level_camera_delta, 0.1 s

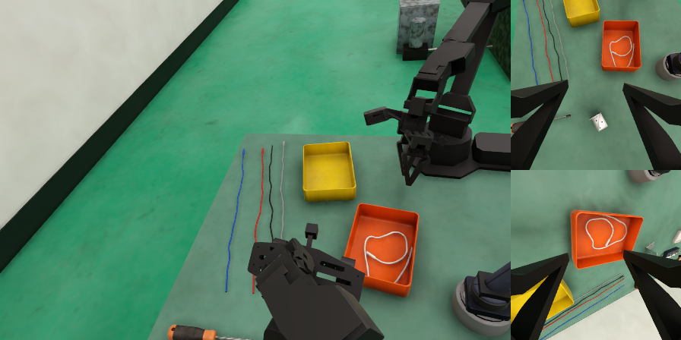R 232 570 557, -26 88 -39, -20 -44 -88, 66. L 7 484 303, 18 81 56, 92 7 -39, 66. Camera 728, -12 66 74, 98 18 0

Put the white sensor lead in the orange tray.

R514485516498500502500 L500500500500500500500
